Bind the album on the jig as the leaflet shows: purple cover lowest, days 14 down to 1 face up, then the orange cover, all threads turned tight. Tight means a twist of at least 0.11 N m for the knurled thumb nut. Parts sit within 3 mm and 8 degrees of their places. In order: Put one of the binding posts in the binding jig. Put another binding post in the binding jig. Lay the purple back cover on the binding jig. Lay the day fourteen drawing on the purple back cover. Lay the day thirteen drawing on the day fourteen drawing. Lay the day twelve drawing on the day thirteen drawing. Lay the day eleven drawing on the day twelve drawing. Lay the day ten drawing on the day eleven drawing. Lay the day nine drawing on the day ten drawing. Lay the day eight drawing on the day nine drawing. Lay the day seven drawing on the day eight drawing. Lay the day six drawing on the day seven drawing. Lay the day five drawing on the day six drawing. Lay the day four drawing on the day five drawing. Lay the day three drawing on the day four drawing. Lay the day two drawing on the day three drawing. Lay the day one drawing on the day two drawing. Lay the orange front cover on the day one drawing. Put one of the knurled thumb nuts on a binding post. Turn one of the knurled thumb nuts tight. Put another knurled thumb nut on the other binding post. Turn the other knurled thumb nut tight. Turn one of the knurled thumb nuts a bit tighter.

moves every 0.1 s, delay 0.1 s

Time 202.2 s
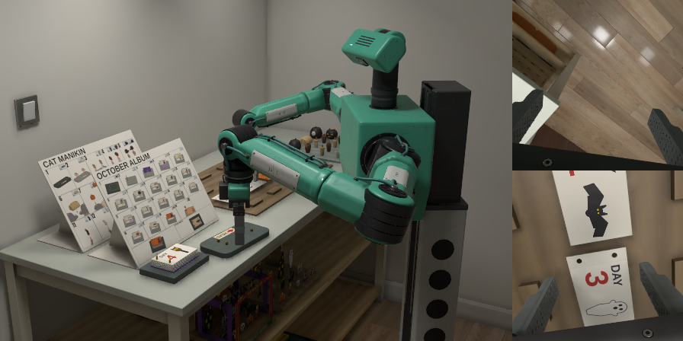C518 R491705834500600500413500550085e573635874 L491657609500600500502500400110e563623553

R502505502
R503512504
R503515504
R503514503
R502511502
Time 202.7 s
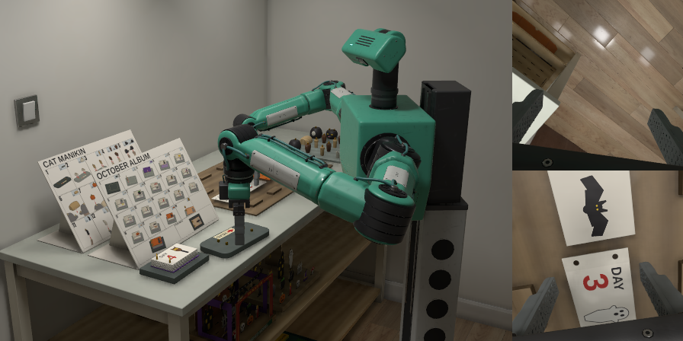C518 R492711836501600500413501550085e574635874 L491657609500600500502500400110e563623553

R501509501
R501507500
R501505500
R501502500
hold
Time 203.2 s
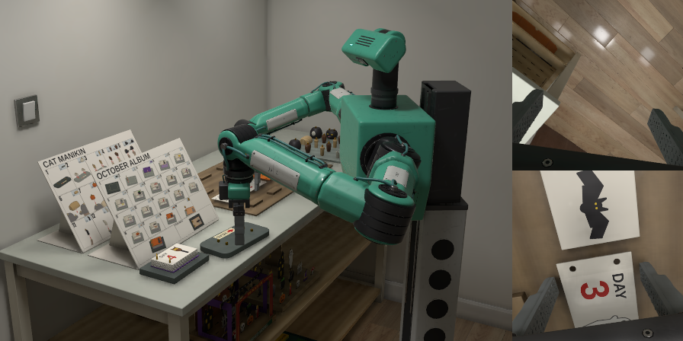C518 R492714836500600500413500550085e573635874 L491657609500600500502500400110e563623553

R501499500500500500485
hold
hold
hold
R501498499
R501489499500500501496
